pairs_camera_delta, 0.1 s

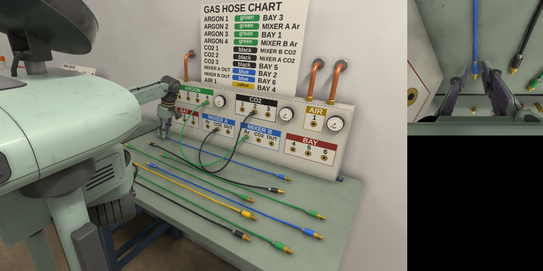R -190 -17 1220, -18 84 52, -59 33 -73, 30. Base. Camera 519, -1 -91 -41

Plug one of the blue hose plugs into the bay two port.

position x=+1 y=+13 z=+5 rotation rx=+0.0 ry=+0.1 rz=-0.2 | base forward=+0 left=+0 turn_left=+0.0
